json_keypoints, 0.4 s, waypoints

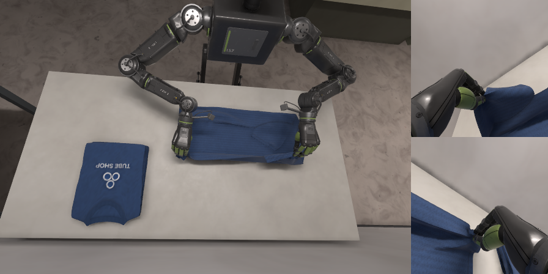R 537 -222 890, 41 -5 -91, 90 -12 42, 0, tips 15 33 124, 20 47 124, 4 45 124, -13 47 121, -28 49 110. L 535 249 990, 53 1 -85, -85 1 -53, 0, tips 14 -38 125, 21 -50 126, 3 -49 126, -12 -47 122, -28 -48 109. Base. Camera 730 -206 1740, -31 9 -95, -3 99 10
{"right": {"points": [486.9, -216.3, 998.8, 527.6, -220.6, 885.5, 545.6, -223.0, 893.9], "thumb": [14.7, 32.8, 123.9], "index": [19.7, 46.7, 124.3], "middle": [4.3, 45.1, 124.1], "ring": [-12.6, 47.2, 121.4], "little": [-28.0, 49.2, 109.6]}, "left": {"points": [472.4, 247.8, 1092.0, 526.9, 249.2, 984.6, 543.9, 249.1, 995.2], "thumb": [14.0, -37.9, 125.0], "index": [20.8, -50.1, 125.5], "middle": [3.5, -49.1, 126.0], "ring": [-12.4, -46.8, 122.0], "little": [-27.9, -48.4, 109.4]}, "base": [0.0, 0.0, 0.000]}

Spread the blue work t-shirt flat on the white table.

{"right": {"points": [489.1, -217.0, 998.8, 529.8, -221.4, 885.6, 547.8, -223.8, 894.0], "thumb": [16.7, 50.5, 118.0], "index": [19.6, 38.0, 120.5], "middle": [4.5, 42.9, 122.9], "ring": [-12.6, 47.1, 121.4], "little": [-27.9, 49.1, 109.6]}, "left": {"points": [473.7, 248.0, 1091.7, 528.2, 249.4, 984.4, 545.2, 249.3, 994.9], "thumb": [17.3, -58.6, 117.3], "index": [19.7, -38.3, 120.5], "middle": [4.0, -43.1, 122.5], "ring": [-12.4, -47.5, 121.9], "little": [-27.8, -48.4, 109.4]}, "base": [-0.5, 0.0, 0.000]}
